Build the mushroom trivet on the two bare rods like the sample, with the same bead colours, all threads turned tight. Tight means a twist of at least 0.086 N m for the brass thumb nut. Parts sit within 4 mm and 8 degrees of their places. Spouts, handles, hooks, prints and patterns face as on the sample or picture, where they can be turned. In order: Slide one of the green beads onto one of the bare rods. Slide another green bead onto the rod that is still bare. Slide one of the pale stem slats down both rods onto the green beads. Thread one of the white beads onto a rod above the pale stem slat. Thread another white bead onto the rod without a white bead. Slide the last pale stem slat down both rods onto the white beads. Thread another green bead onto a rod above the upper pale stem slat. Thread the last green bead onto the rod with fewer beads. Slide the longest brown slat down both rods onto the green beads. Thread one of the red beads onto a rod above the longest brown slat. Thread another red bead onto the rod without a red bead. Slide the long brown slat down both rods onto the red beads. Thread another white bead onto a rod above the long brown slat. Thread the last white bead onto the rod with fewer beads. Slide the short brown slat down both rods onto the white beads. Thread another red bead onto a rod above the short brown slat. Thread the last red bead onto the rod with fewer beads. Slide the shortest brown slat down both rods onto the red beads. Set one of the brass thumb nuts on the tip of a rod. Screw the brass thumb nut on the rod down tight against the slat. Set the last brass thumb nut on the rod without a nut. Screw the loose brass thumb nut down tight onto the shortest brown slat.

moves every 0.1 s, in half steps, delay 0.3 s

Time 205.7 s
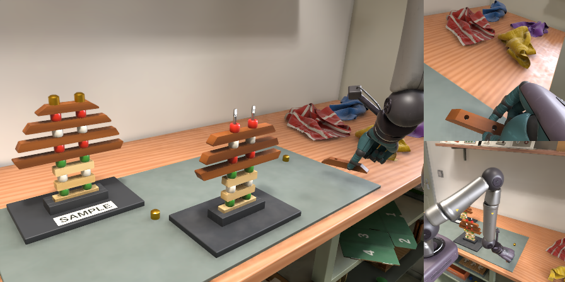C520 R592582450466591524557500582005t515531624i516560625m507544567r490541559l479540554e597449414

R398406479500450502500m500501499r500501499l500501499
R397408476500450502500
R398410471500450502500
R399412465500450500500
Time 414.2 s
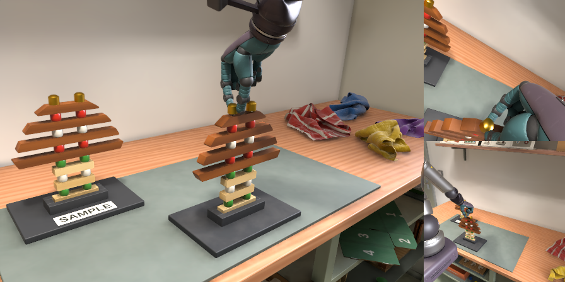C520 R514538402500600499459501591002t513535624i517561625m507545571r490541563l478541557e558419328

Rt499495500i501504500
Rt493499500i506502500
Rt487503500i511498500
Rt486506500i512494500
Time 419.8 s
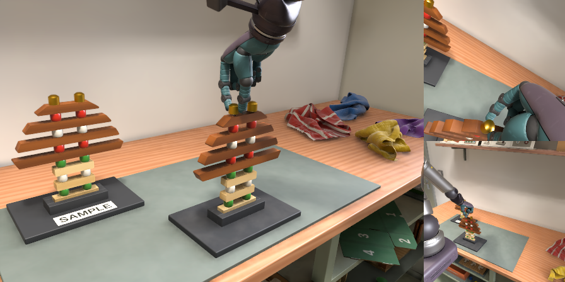C520 R514538402500600499459501591001t509536624i521559625m507545571r490541563l478541557e557419328

Rt502496500i498504500
Rt502494500i499507500
Rt499494500
Rt494497500i505503500
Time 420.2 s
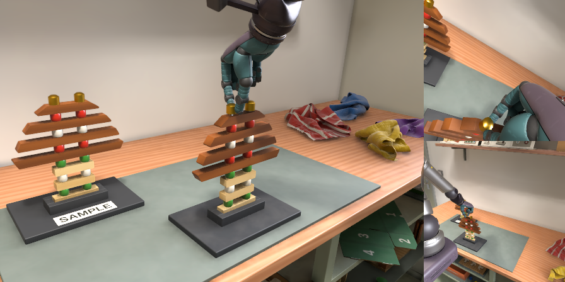C520 R514538402500600499459501591002t515535624i516560625m507545571r490541563l478541557e557419328

Rt488502500i510498500
Rt486506500i513495500
R504500499t491507500i509493500
Rt498508499i503493499
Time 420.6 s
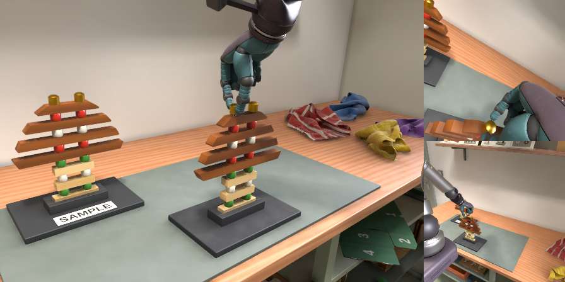C520 R514538402500600499459501591011t515529624i516566625m507545571r490541563l478541557e557419328

Rt505509499i497491499
Rt507509499i495491498
Rt507505500i495494499
Rt507504499i496495498
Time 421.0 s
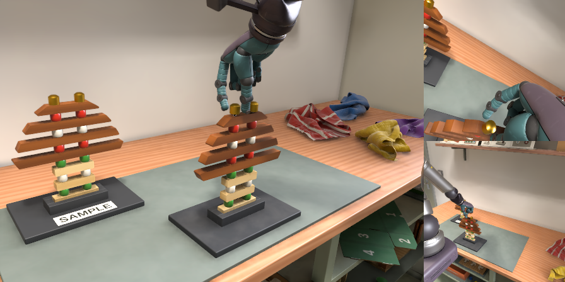C520 R514538402500600499459501591001t502536624i529560625m507545571r490541563l478541557e557419328

Rt508504499
Rt509504499i496496498
Rt509505498i495496497
Rt510505498i495495498
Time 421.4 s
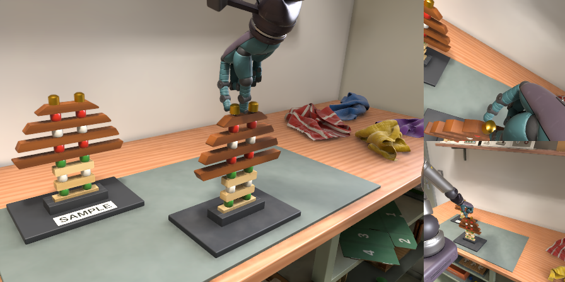C520 R514538402500600499459501591000t504538624i525558625m507545571r490541563l478541557e557419328

Rt509506498i496494498
Rt508507498i497494498
hold
Rt503498500i498503500
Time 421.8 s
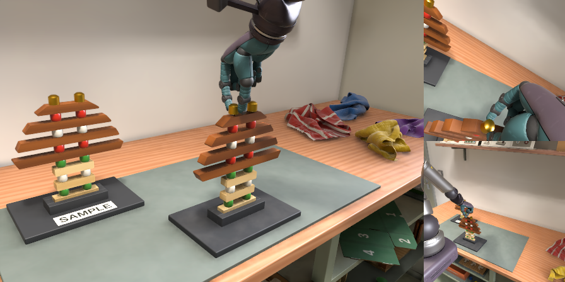C520 R514538402500600499459501591002t510536624i520560625m507545571r490541563l478541557e557419328

Rt502494500i499506500
Rt501494500i499506500
Rt496496500i502504500
Rt490500500i508500500
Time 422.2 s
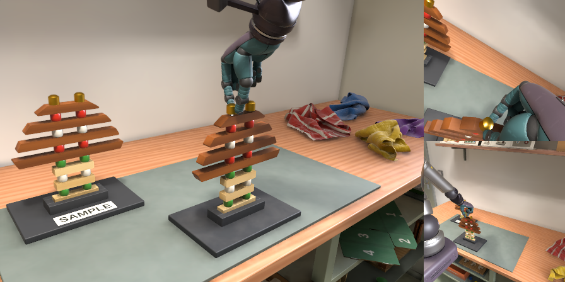C520 R514538402500600499459501591003t516535624i516561625m507545571r490541563l478541557e557419328

Rt486504500i512496500
Rt488507500i512494500
Rt495508500i505493500
Rt502509499i498492499
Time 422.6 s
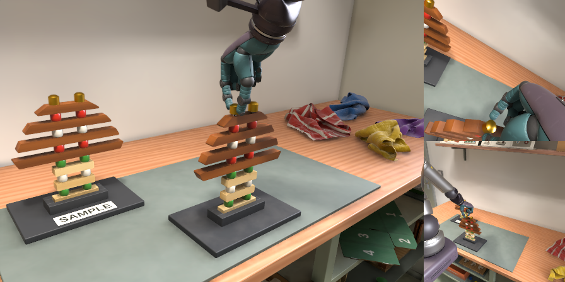C520 R514538401500600499459501591011t512529624i518566625m507545571r490541563l478541557e557419328

Rt507509499i495490498
Rt508506499i496493498
Ri497495498
Rt507504499i496495498
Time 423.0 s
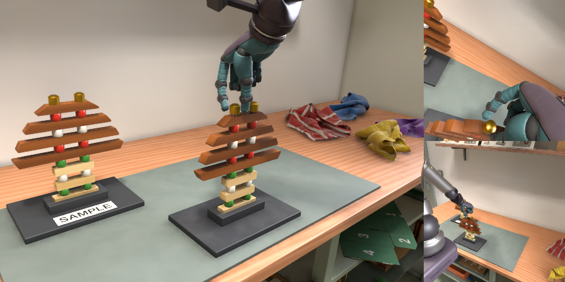C520 R514538402500600499459501591000t502537624i528559625m507545571r490541563l478541557e557419328

Rt508504499i496495498
Rt509504499i495495498
Rt510505498i495495498
Rt510506498i495495498
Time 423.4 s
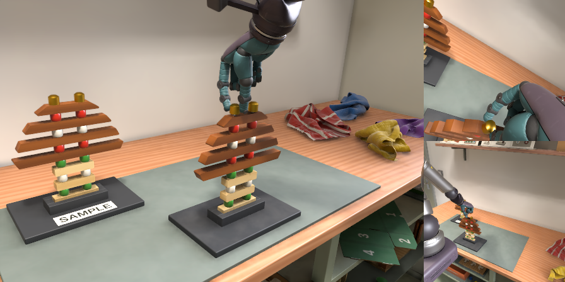C520 R514538402500600499459501591000t505538624i525558625m507545571r490541563l478541557e557419328

Rt509507498i496494498
hold
Rt504499500i498502500
Rt502496500i498505500
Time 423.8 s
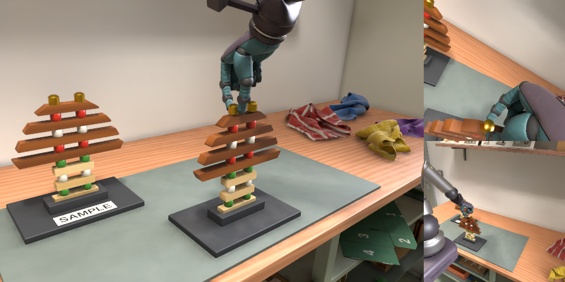C520 R514538402500600499459501591002t511535624i519560625m507545571r490541563l478541557e557419328

Rt502494500i499506500
Rt499495500i501505500
Rt493498500i506501500
Rt487503500i511497500
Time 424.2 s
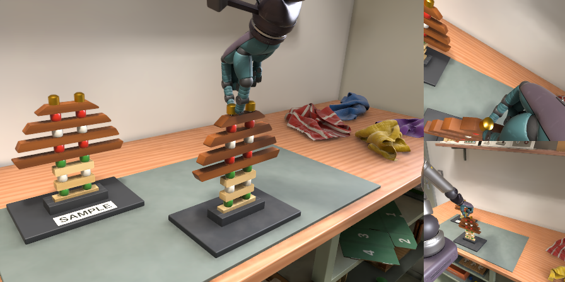C520 R514538402500600499459501591005t516533625i515562625m507545571r490541563l478541557e557419328

Rt486506500i512494500
Rt492508499i508493499
Rt500508499i501493499
Rt506509499i496491498
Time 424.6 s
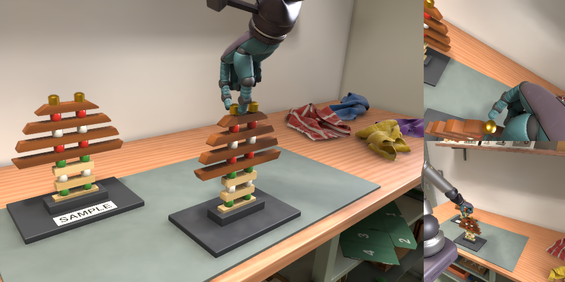C520 R514538401500600499459501591011t510529625i521566625m507545571r490541563l478541557e557419328

Rt507509499i495491498
Rt507505500i496494499
Rt507505499i496495498
Rt508504499i496496498
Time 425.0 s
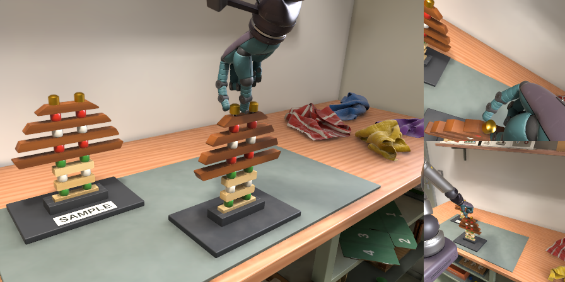C520 R514538402500600499459501591000t503538624i527558624m507545571r490541563l478541557e557419328

Rt509504498i496496497
Rt510505498i496495498
Rt510506498i495495498
Rt509507498i495494498
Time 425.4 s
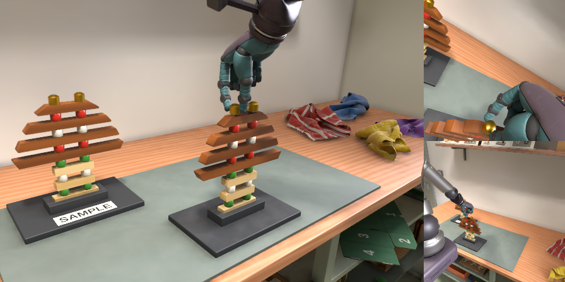C520 R514538402500600499459501591000t505537624i524558625m507545571r490541563l478541557e557419328

Rt507507498
Rt506508497
Rt503497500i499503500
Rt502494500i499506500
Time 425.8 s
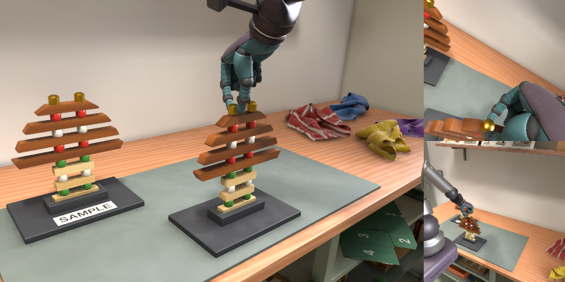C520 R514538402500600499459501591003t512535624i518561625m507545571r490541563l478541557e557419328

Rt500494500
Rt495497500i504503500
Rt489501500i509499500
Rt486505500i512495500
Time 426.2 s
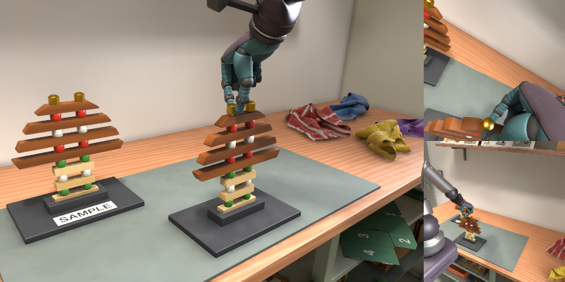C520 R514538402500600499459501591007t516532624i516563625m507545571r490541563l478541557e557419328

Rt490507500i510493500
Rt496508500i504493500
Rt503509499i498492499
Rt507509499i495491498
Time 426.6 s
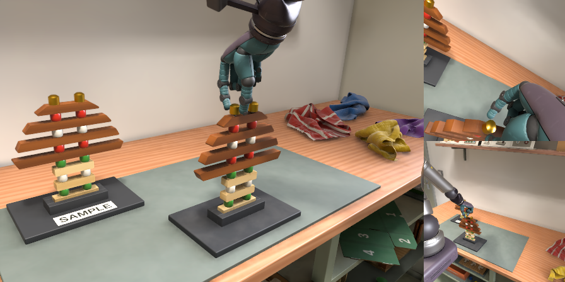C520 R514538402500600499459501591009t507531624i524564625m507545571r490541563l478541557e557419328

Rt508505499i496494498
Ri496495498
Rt508504499
Rt508504499i496496498
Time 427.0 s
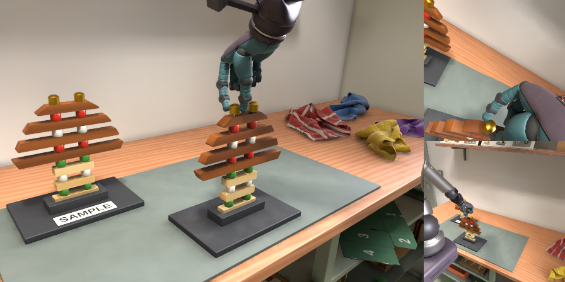C520 R514538402500600499459501591000t504539624i527557625m507545571r490541563l478541557e557419328

Rt509505499i495495498
Rt509505498i494495497
Rt509506498
Rt508507497i496494497
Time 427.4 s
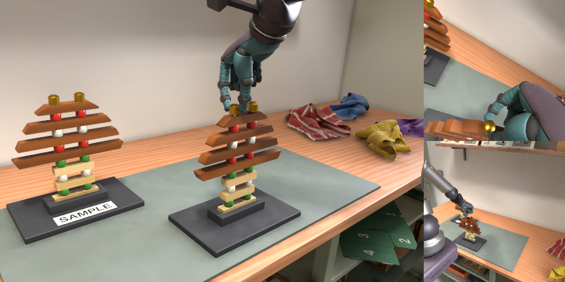C520 R514538402500600499459501591000t506537624i524558625m507545571r490541563l478541557e557419328

Rt507507497i498494498
Rt503498500i498502501
Rt502495500i499505501
Rt501494500i499506500
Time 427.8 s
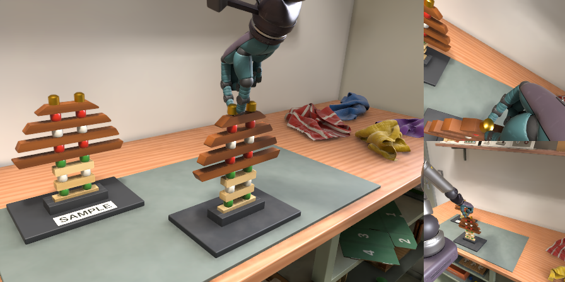C520 R514538402500600499459501591002t513535624i517560624m507545571r490541563l478541557e557419328

Rt498496500i502504500
Rt492499500i508501500
Rt487504500i512497500
R504500501t487506500i512494500
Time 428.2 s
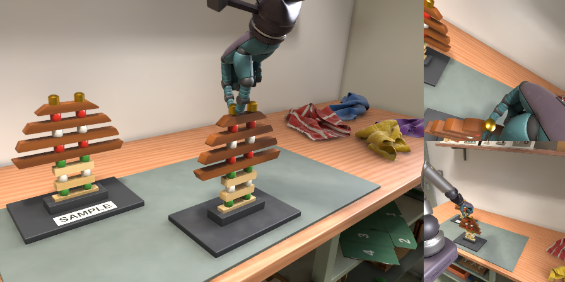C520 R514538402500600499459501591009t516531624i515564625m507545571r490541563l478541557e557419328

Rt493507500i506493500
Rt501508500i500492499
Rt506510499i495491498
Rt507509499i495492498
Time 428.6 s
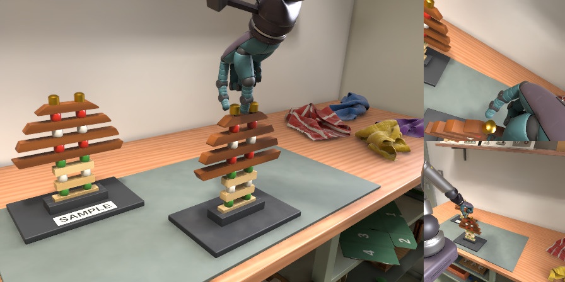C520 R514538402500600499459501591007t504532624i527563625m507545571r490541563l478541557e557419328

Rt507505499i496495498
Rt508504499
Rt508504499i496496498
Rt509504499i495495498
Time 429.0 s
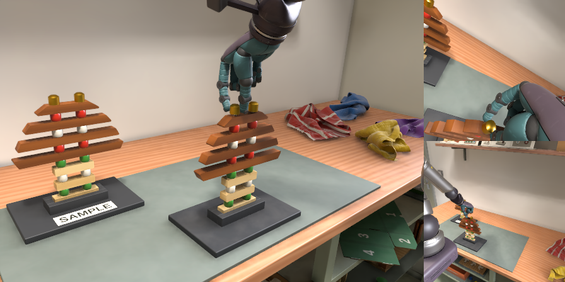C520 R514538402500600499459501591000t504539624i526557625m507545571r490541563l478541557e557419328

Rt509504498i494495497
Rt510505498i495495498
Rt509506498i496494498
Rt508507498
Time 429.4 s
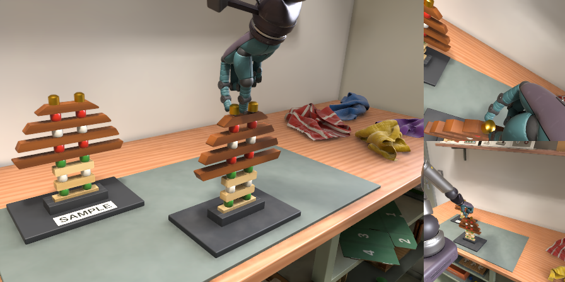C520 R514538402500600499459501591000t507537624i523559625m507545571r490541563l478541557e557419328

hold
Rt502496500i499504500
Rt501494500i499507500
Rt499494500
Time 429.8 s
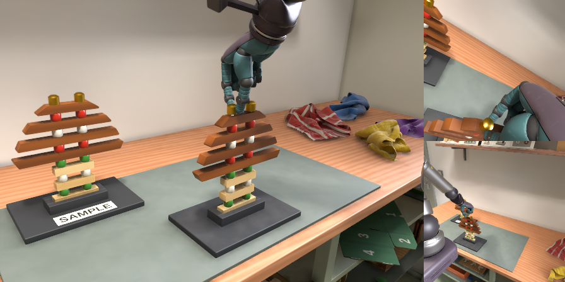C520 R514538402500600499459501591002t515535624i516560625m507545571r490541563l478541557e557420328

Rt494497500i505503500
Rt488502500i510498500
Rt486506500i513494500
Rt491507500i509493500
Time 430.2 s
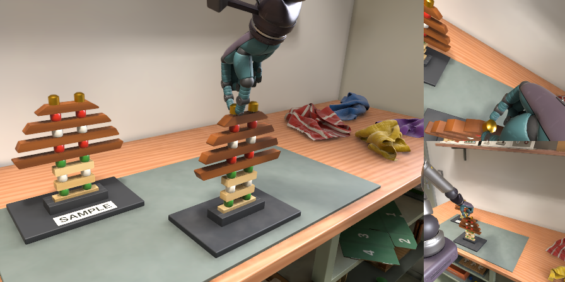C520 R514538402500600499459501591010t516530624i515566625m507545571r490541563l478541557e557419328

Rt498508499i502493499
Rt505509499i497492498
Rt507509499i495491498
Rt507505500i496494499
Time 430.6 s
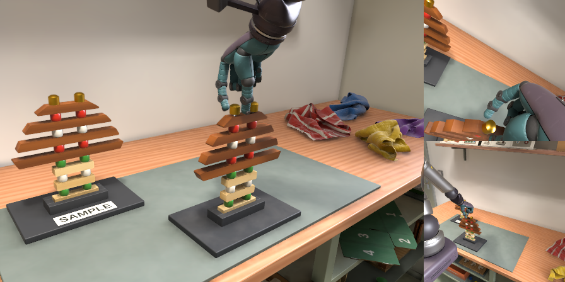C520 R514538402500600499459501591004t502534624i528561625m507545571r490541563l478541557e557419328

Rt507504500
Rt508504499i496495498
Rt509504499i496495498
Rt509504498i495495497
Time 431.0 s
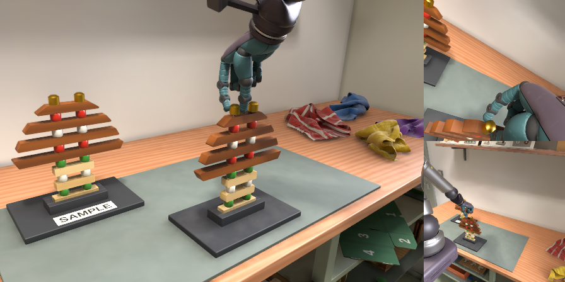C520 R514538402500600499459501591000t504539624i526557625m507545571r490541563l478541557e557419328

Rt510505498i495495497
Ri495494497
Rt508507498i496494498
hold
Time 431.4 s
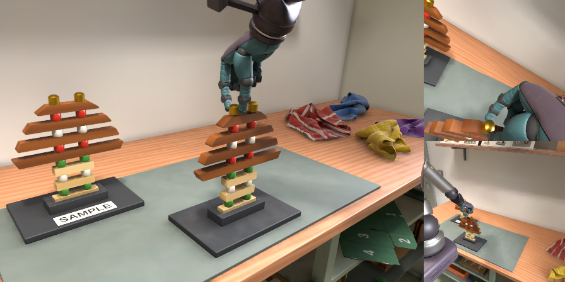C520 R514538402500600499459501591001t508536624i522559625m507545571r490541563l478541557e557419328

Rt503498500i498503501
Rt502494500i499506501
Rt501494500i499506500
Rt497496500i503504500
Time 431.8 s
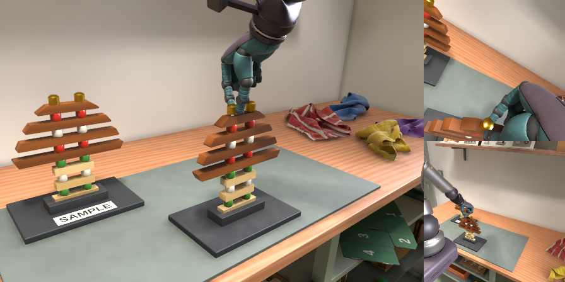C520 R514538402500600499459501591002t515535624i516560625m507545571r490541563l478541557e557420328

Rt491500500i509500500
Rt486504500i512496500
Rt487506500i511494500
Rt495508499i505493499
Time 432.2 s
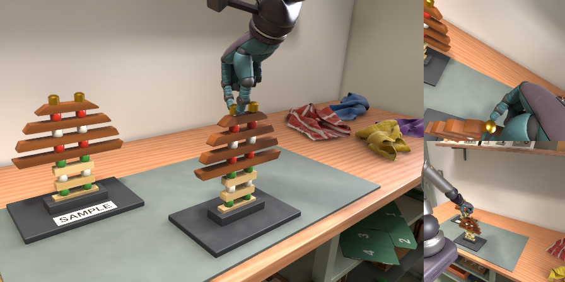C520 R514538402500600499459501591011t516530624i516566625m507545571r490541563l478541557e557419328

Rt503509499i499492498
Rt507510499i495491498
Rt508506500
Ri496495499
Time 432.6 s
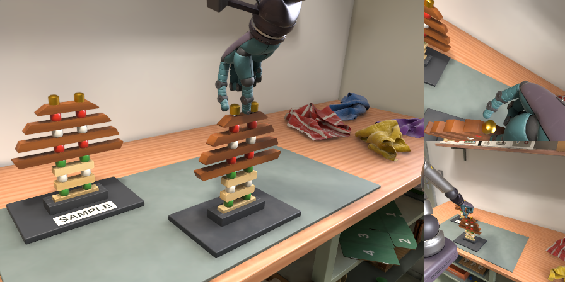C520 R514538402500600499459501591003t501535624i529561625m507545571r490541563l478541557e557419328

Rt507504499
Rt508504499i496495498
Rt509504498i495495497
Rt510505498i495495497
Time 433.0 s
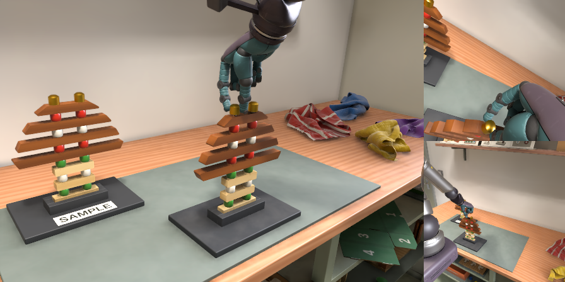C520 R514538402500600499459501591000t505538624i526558625m507545571r490541563l478541557e557419328

Rt510506498i495495498
Rt508507498i496494498
Rt507507497
Rt503498500i498502500
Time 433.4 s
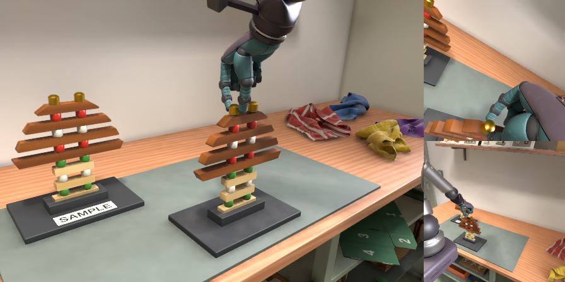C520 R514538402500600499459501591001t509536624i521559625m507545571r490541563l478541557e557420328

Rt502495500i499504500
Rt501494500i499506500
Rt499495500i501505500
Rt493499500i506502500
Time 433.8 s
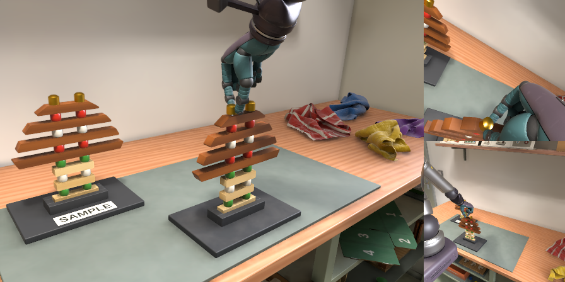C520 R514538402500600499459501591003t516535624i516561625m507545571r490541563l478541557e557420328

Rt487503500i511498500
Rt486506500i512494500
Rt492507500i508493500
Rt499508499i501492499
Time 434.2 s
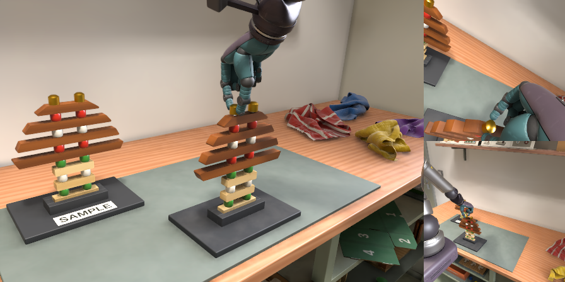C520 R514538402500600499459501591012t514529624i517566625m507545571r490541563l478541557e557419328

Rt506509499i496491498
Rt508509499i495491498
Rt507505500i496495499
Rt507504499
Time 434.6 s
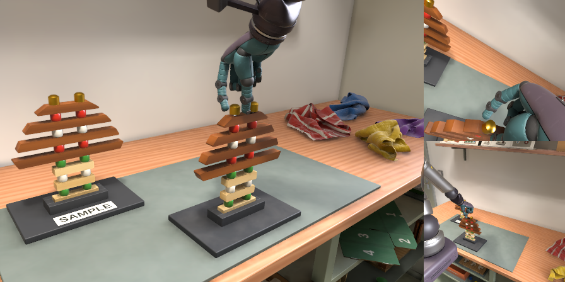C520 R514538402500600499459501591001t502536624i529559625m507545571r490541563l478541557e557419328

Rt508504499i496496498
Rt509504499i496496498
Rt509505498i495496497
Rt509505498i495495497
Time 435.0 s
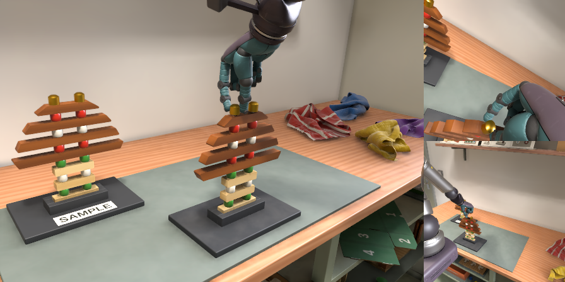C520 R514538402500600499459501591000t505538624i525558625m507545571r490541563l478541557e557419328

Rt509506498i496494498
Ri497494498
Rt506507498
Rt502497500i498503500
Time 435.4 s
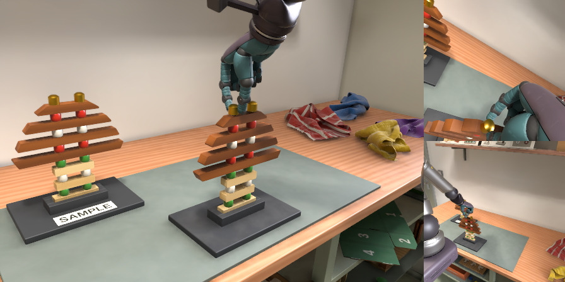C520 R514538402500600499459501591002t510536624i520560625m507545571r490541563l478541557e557420328

Rt502494500i499506501
Rt500494500i499506500
Rt496496500i504504500
Rt489501500i509499500
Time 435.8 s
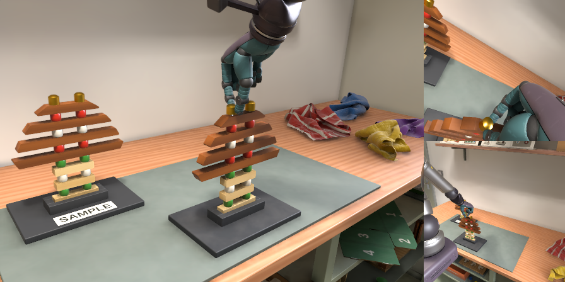C520 R514538402500600499459501591003t516535624i516561625m507545571r490541563l478541557e557420328

Rt486505500i512495500
Rt489507500i510493500
Rt496508499i504493499
Rt503509499i498492499
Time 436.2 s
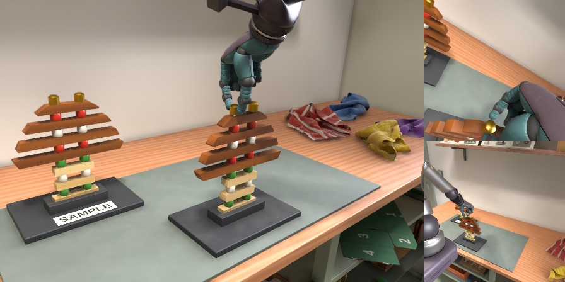C520 R514538402500600499459501591011t512529624i519566625m507545571r490541563l478541557e557419328

Rt507509499i495491498
Rt508505500i496494499
hold
Rt508504499i497496498
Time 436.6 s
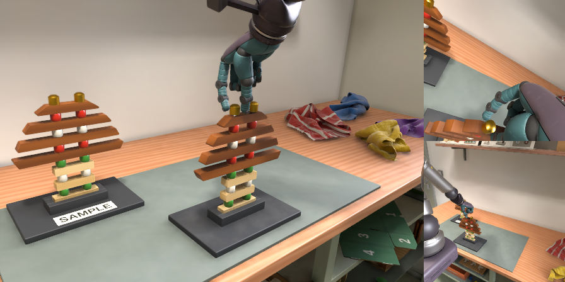C520 R514538402500600499459501591000t503538624i528558624m507545571r490541563l478541557e557419328

Rt509504499i496495498
Rt509504498i495495497
Rt509505498i494495497
Rt510506498i495495498
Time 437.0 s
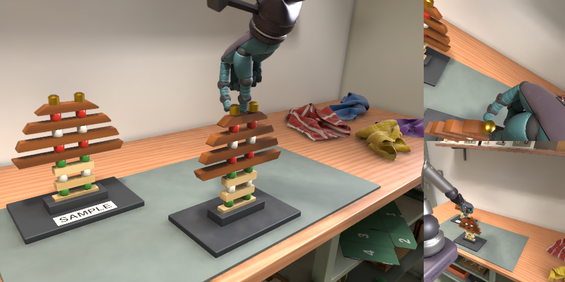C520 R514538402500600499459501591000t505538624i525558625m507545571r490541563l478541557e557419328

Ri496494498
Rt507507497
Rt503498500i498502500
Rt502495500i499505500
